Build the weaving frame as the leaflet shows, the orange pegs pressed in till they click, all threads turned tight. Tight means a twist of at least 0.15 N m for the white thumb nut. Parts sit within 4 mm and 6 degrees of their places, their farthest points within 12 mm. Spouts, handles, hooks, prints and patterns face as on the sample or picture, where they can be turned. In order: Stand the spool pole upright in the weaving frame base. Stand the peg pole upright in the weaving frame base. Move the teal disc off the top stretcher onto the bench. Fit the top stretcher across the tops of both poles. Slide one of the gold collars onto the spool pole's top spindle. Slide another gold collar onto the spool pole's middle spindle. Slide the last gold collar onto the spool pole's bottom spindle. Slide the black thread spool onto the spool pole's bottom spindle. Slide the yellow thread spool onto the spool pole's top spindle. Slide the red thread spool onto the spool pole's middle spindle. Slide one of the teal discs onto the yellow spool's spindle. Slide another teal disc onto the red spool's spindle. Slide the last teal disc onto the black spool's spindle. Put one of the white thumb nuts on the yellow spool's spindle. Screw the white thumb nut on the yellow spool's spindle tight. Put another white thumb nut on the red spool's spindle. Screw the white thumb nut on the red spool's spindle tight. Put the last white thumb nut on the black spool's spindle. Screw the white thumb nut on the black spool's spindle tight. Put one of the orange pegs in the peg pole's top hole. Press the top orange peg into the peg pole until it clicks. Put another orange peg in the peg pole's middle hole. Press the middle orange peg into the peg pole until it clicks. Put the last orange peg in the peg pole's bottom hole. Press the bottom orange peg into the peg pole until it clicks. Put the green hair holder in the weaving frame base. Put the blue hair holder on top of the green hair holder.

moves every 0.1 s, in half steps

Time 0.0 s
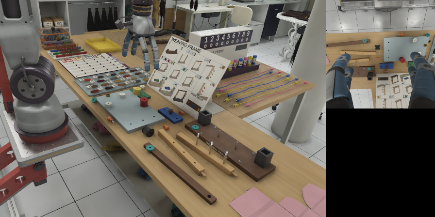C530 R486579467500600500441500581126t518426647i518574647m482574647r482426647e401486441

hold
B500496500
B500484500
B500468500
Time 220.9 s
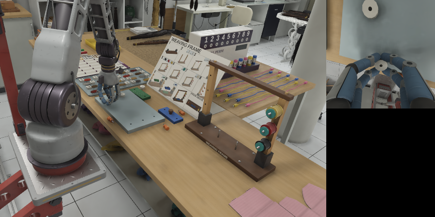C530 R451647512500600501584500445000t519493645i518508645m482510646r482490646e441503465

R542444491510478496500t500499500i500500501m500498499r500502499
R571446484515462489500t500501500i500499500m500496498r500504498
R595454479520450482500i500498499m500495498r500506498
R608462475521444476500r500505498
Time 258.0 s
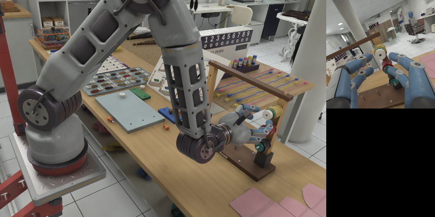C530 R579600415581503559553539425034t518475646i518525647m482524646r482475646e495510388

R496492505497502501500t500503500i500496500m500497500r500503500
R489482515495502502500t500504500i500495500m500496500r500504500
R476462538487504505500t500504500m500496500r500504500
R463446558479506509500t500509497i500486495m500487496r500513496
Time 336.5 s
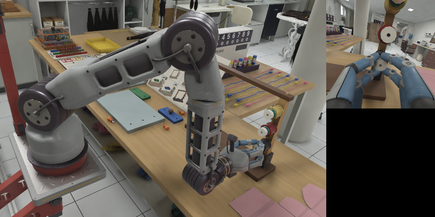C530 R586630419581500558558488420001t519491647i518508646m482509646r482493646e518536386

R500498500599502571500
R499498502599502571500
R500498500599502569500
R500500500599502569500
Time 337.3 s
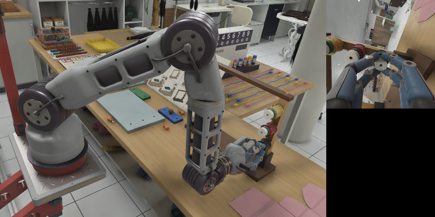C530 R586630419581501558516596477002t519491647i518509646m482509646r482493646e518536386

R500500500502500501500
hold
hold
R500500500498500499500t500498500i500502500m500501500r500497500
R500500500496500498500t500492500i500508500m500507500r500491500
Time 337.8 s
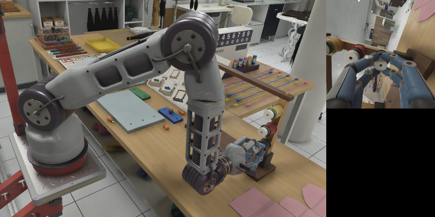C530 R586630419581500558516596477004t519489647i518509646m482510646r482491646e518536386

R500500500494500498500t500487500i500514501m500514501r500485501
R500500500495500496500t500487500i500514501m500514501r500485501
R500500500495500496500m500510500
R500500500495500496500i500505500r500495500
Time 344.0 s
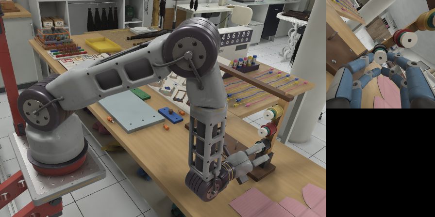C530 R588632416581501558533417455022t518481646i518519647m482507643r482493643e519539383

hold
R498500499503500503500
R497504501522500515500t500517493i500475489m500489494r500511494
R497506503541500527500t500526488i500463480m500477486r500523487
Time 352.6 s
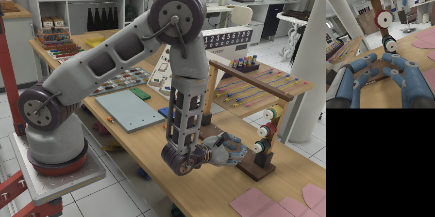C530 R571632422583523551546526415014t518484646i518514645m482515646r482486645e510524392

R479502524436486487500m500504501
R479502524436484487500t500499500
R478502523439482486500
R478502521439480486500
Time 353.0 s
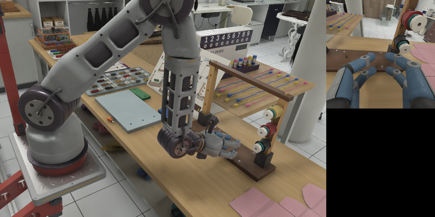C530 R566634427580537546556480419020t519482647i518518647m482518647r482482647e504516399

R479502524438478488500
R479502524440476488500
R478502523442474489500
R478502523442470489500
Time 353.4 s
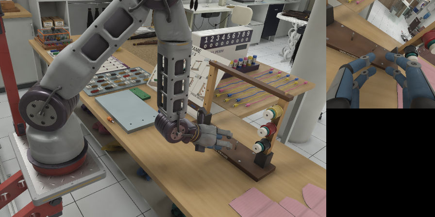C530 R561634432577549540564444447021t518481647i518518647m482518647r482482647e498510406

R479502526442468489500
R479504524444468490500
R478504523445466491500
R478502523445464491500
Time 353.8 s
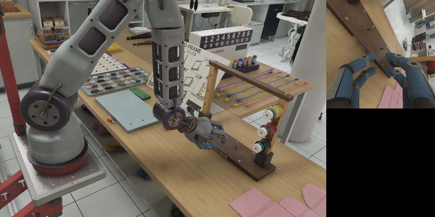C530 R556636437572559536566425492021t518481647i518518647m482518647r482482647e492506412

R479500526445464491500
R479504526447462493500
R477504525448460494500
R477502525450458495500
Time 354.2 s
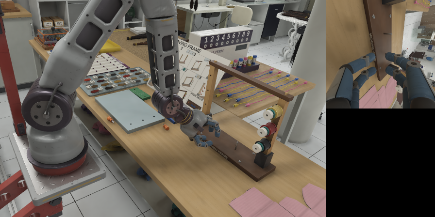C530 R552637442567568530556427540021t518481647i518518647m482518647r482482647e486502418

R477502525451456497500
R477504525451454497500
R479504526454452496500
R478504528455452499500
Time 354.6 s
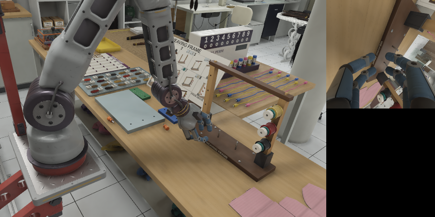C530 R546638447559576526533448578021t518481647i518518647m482518647r482482647e481500422

R476504527457450500500
R474504526459448500500
R476502527461446501500
R475504529464444503500
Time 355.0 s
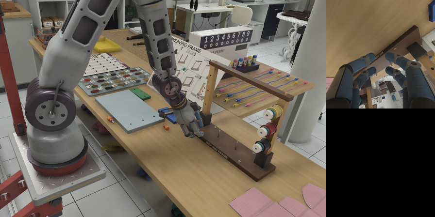C530 R541639452550584522499476597021t518481647i518518647m482518647r482482647e477498426

R476504527466444503500
R476504527468444504500
R475504529470442505500
R476504527470440505500
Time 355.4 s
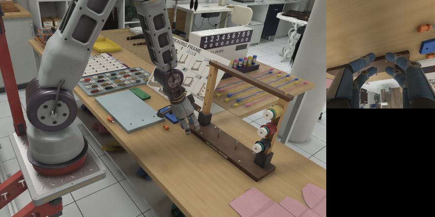C530 R535640458539590520458498591021t518481647i518518647m482518647r482482647e474498428

R476504527470442505500
R479504524472446504500
R479506524476450505500
R478504523476450505500
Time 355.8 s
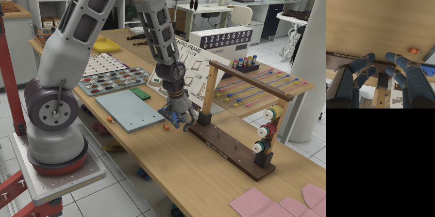C530 R530641463529595515425513565021t518481647i518518647m482518647r482482647e473498432

R477504525474448505500
R479504524474444505500
R479506524474444505500
R477504525475444507500
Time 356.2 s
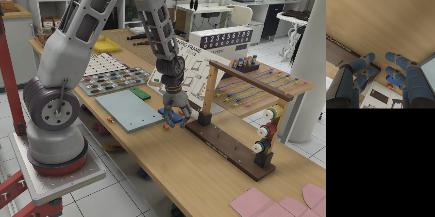C530 R525642468521598506405519527021t518481647i518518647m482518647r482482647e473499436

R477504525477442510500
R479504526480442511500
R477506525481442514500
R479504526483444515500
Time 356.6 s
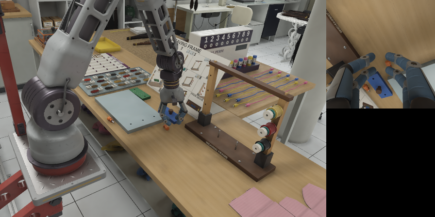C530 R520643473512599498402512481021t518481647i518518647m482518647r482482647e473501442

R480504522487450516500
R484504517490462513500
R492502510494478508500
R496500505498490504500
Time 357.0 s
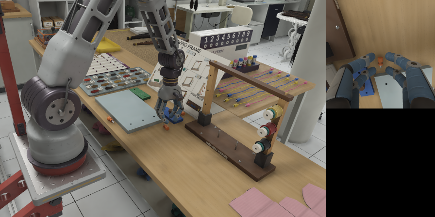C530 R517643477505600492411500454021t518481647i518518647m482519647r482482647e474503446

hold
hold
R500502500
R500510500
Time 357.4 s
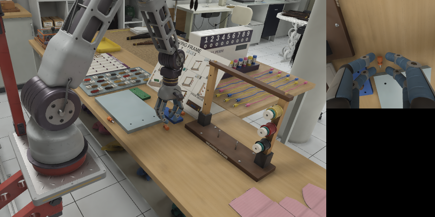C530 R517644477504600492412500453021t518481647i518518647m482518647r482482647e474503446

R502520501
R504536502
R503548503500502500500
R501548503
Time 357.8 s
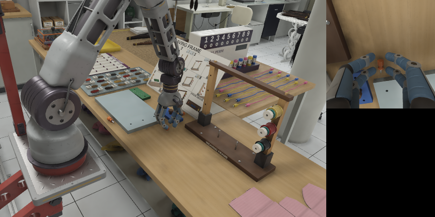C530 R517652477504600492411500454021t518481647i518518647m482518647r482482647e478507450

R502536501
R502522501
R500512500
hold
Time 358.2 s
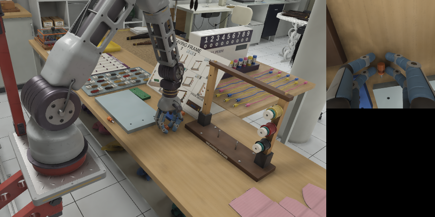C530 R517656477504600492411500454021t518481647i518518647m482518647r482482647e481510452

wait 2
Rt500504500i500497500m500497500r500503500
Rt500505500i500495500m500495500r500505500
Rt500505500i500495500
Rt500505500i500495500m500495500r500505500
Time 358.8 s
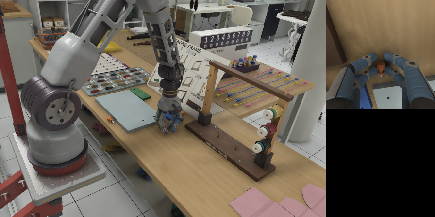C530 R517656477504600492411500454012t518486647i518514647m482515647r482485647e481510452

Rt500505500i500495500m500495500r500505500
Rt500505500i500495500m500499500r500501500
Rt500505500i500495500
Rt500505500i500495500m500500499r500500499
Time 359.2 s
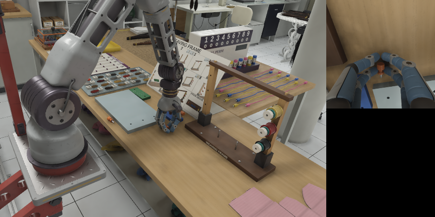C530 R517656477504600492411500454001t519492647i518509647m482514647r482486647e481510452

Rt500501499i500498499m500496499r500504499
Rt500503498i500494497m500491497r500509497
Rt500507495i500488493m500485494r500515494
Rt500510495i500485492m500482492r500518492
Rt500503499i500495498m500491497r500508497
Rt500501499i500498499m500495498r500505498
Rt500501499i500499499
Rt500501499i500498499
R500498500m500494498r500506498
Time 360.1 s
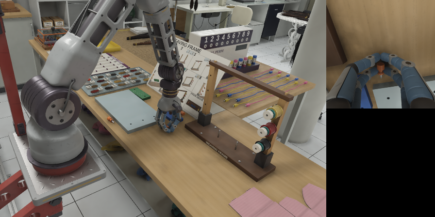C530 R517656477504600492411500454000t519493645i518507645m482513646r482487646e481510452

R500490500
R500480500t500502500i500497499
R502464501498504499500
R504448502494508500500
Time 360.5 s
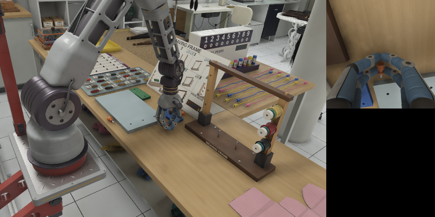C530 R517652477504600492411500455000t519493646i518507646m482513647r482487646e479508450

R510436502484518496500t500502499
R518432503474530489500
R524432505467538480500
R526438506464540472500
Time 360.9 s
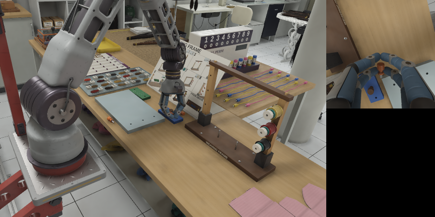C530 R521638477509596474404501473000t519494646i518507646m482513647r482487646e473504450

R526442506464540466500
R526446506467538460500
R522450505469536455500
R519454506471532454500
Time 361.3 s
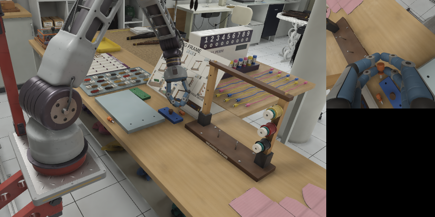C530 R527625478523582448403526498000t519494646i518507646m482513647r482487646e470507458

R519456506473530450500
R520458504474528446500
R518460503477524445500
R518462503480522444500
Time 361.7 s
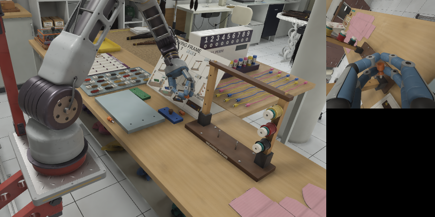C530 R532615478538559428421561508000t519494646i518507646m482513647r482487646e470513466

R517464505480518442500
R516466502481516440500
R516466502484514439500
R516466502486512438500
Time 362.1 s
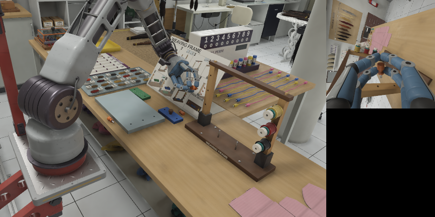C530 R536606479548530417456589507000t519494646i518507646m482513647r482487646e471520474

R516466502488508441500
R514470502488504445500
R510478502492502456500
R506488500494502472500
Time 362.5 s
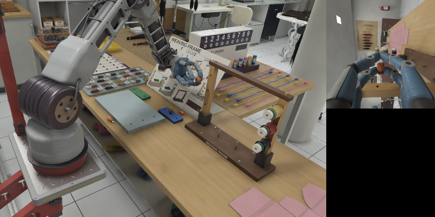C530 R539599479551504414494600501000t519494646i518507646m482513647r482487646e474526479

R503494499496502488500
hold
hold
hold
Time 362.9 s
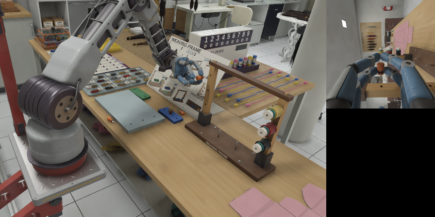C530 R539598479550500414500600499000t519494646i518507646m482513647r482487646e475528480

R506500500500494500500
R512502503500488500500
R517500505500488500500
R520500508500490500500
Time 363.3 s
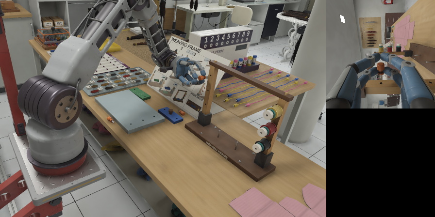C530 R542598480556500417500600499000t519494646i518507646m482513647r482487646e474527479

R520500510
R515500511
R513500510
R510500508
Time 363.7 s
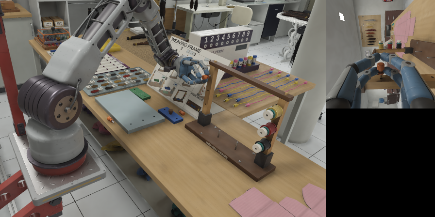C530 R546598482558500418500600500000t519494646i518507646m482513647r482487646e476528479

R507502505
R503500503
hold
hold
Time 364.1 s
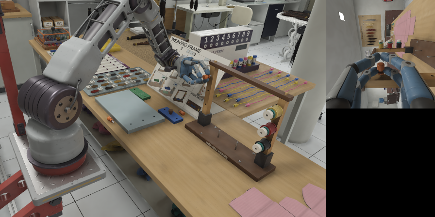C530 R546598483558500418500600499000t519494646i518507646m482513647r482487646e476529480

hold
Rt500494501i500506501m500483492r500517492
Rm500481491r500519491
hold
Rt500498500
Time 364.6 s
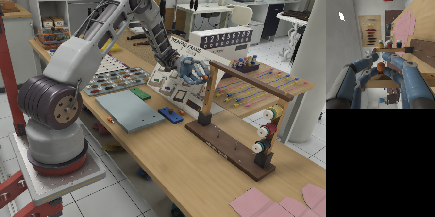C530 R546598483558500418500600499008t519488647i518512647m482512646r482488646e476529480

hold
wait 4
R504500502
R506500502
R508500506
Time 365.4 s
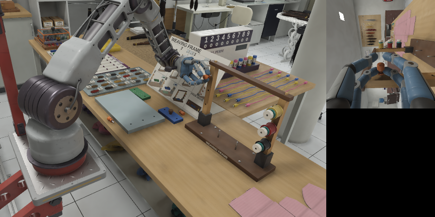C530 R547598483558500418500600499009t518487647i518513647m482512646r482488646e476529480

R510500508
R511500509
R513500510
R513500510
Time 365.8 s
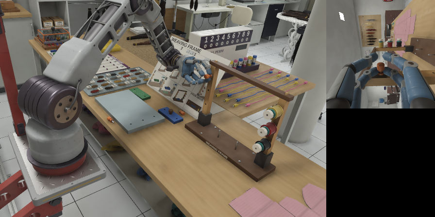C530 R548598484557500418500600499009t518487647i518513647m482512646r482488646e477530480

R513500510
R515502511
R517502511
hold
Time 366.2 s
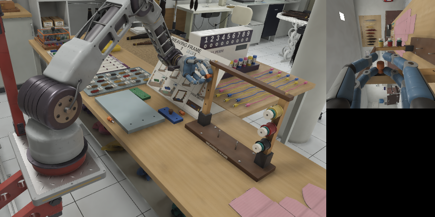C530 R549598485557500418499600499009t518487647i518513647m482513646r482487646e478531481

hold
R508500506
R506500502
R503500499
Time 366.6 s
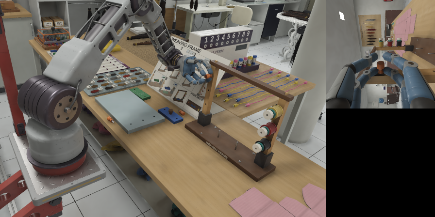C530 R549598485557500418499600499009t518487647i518513647m482513646r482487646e478531481

R501500498
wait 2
Rm500486494r500515494
Rm500495498r500505498
Rm500501500r500499500
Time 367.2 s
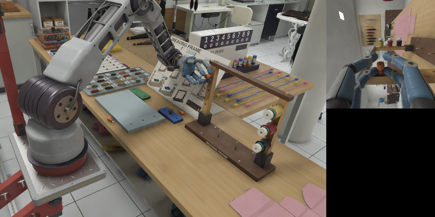C530 R549598485558500418500600499009t518487647i518513647m482514646r482487646e477531480

R502502501t500499500i500501500
Rt500498500i500502500r500499500
Rt500498500m500501500
Rt500496500i500504500m500503500r500498500
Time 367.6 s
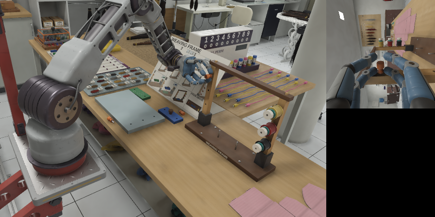C530 R549598485558500418500600499013t518485647i518514647m482515646r482484647e478531480

Rt500493500i500507500m500508500r500493500
Rt500493500i500507500m500510500r500492500
Rm500510500r500492500
Rm500508500r500493500
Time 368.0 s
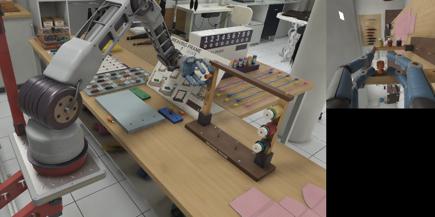C530 R549599485558500418500600499027t518478647i518521647m482523646r482478646e478531480

Rm500506501
Rr500496500
hold
hold
R495500496m500501500r500500501
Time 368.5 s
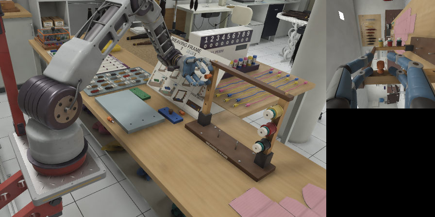C530 R549599485558500418500600499028t518478647i518522647m482526647r482474646e478531480

R489500491
R478500485m500498500r500502500
R472500480m500496500r500504500
R473500480m500496500
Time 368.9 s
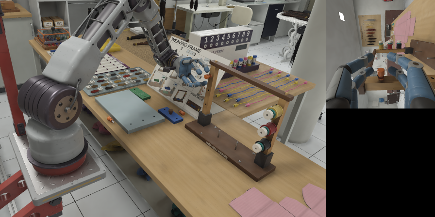C530 R544598481558500418500600499028t518478647i518522647m482524647r482476647e476528479

R484502487m500497500
R492500494
hold
R500500500
hold
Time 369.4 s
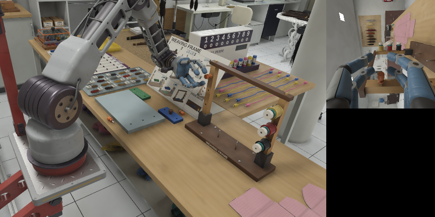C530 R543599480558500418500600499028t518478647i518522647m482522647r482478647e474526479

Rt500502500i500498500m500498500r500503500
Rt500505500i500495500m500495500r500506500
Ri500495500
Rt500505500i500495500m500495500r500506500
Rt500505500i500495500m500495500r500506500
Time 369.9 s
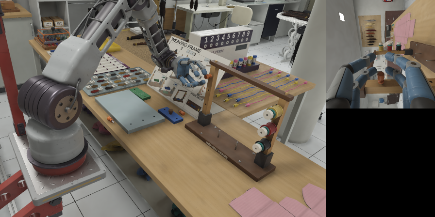C530 R543599480558500418500600499018t518483647i518517647m482518647r482483647e474527479

Rt500505500i500495500m500495500r500506500
Rt500505500i500495500m500495500r500506500
Rt500505500i500495500m500495500r500506500
Rt500505500i500495500m500495500r500506500
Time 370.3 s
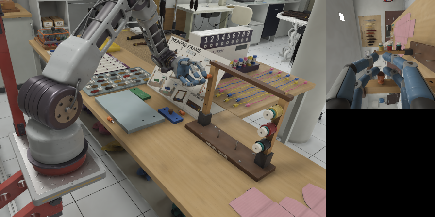C530 R543599480558500418500600499006t518489647i518511647m482512647r482490647e474527479

Rt500505500i500494500m500495500r500506500
Rt500505500i500494500m500495500
R497500497500496500500t500501500i500498500m500499500r500503499
R493498495500494500500t500511495i500484492m500484492r500516491
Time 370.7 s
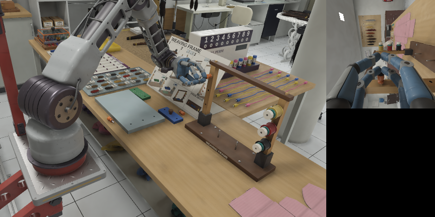C530 R543599480558500419500600499000t519494647i518507648m482508647r482494648e474526479

R498498499t500506497i500491496m500491496r500509496
R507500505500498500500t500504498i500494497m500494497r500506497
R512500507m500494498r500505498
R512498507m500495498
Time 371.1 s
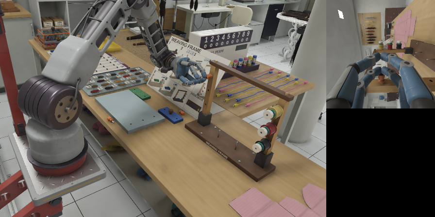C530 R543598480560500420500600500000t519494647i518506647m482508647r482495647e474526478

R513500510i500495498
R519500512t500503499r500505498
R519500512
R513500510
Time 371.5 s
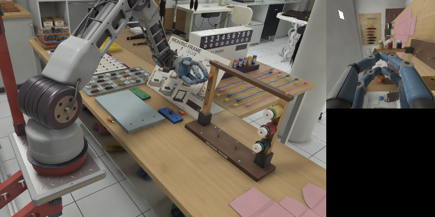C530 R545598481559500420500600499000t519494647i518506647m482507647r482495647e475527479

Rt500503498r500505497
hold
R508500507m500496498r500504497
R503500503
R496500498
